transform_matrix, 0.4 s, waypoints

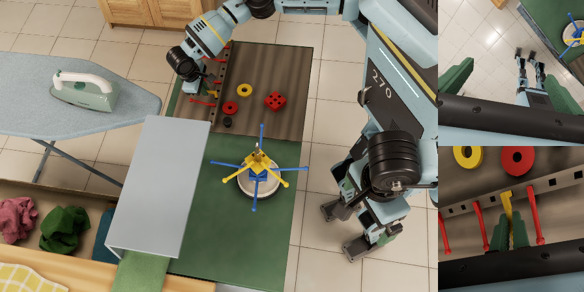R 511 -418 76, -29 -3 -96, 57 80 -19, 7. L 401 312 519, 0 0 -100, 0 -100 0, 110. Base. Camera 698 519 1323, -10 -49 -87, -93 37 -10
right matrix: -0.769 0.570 -0.289 0.511 0.602 0.798 -0.026 -0.418 0.216 -0.194 -0.957 0.076; gripper: 0.007
left matrix: 1.000 -0.001 -0.001 0.401 -0.001 -1.000 0.000 0.312 -0.001 0.000 -1.000 0.519; gripper: 0.110
base: 0.000 0.000 0.000

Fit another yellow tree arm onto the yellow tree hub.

right matrix: -0.545 0.791 -0.279 0.500 0.812 0.581 0.060 -0.286 0.210 -0.194 -0.958 0.137; gripper: 0.000
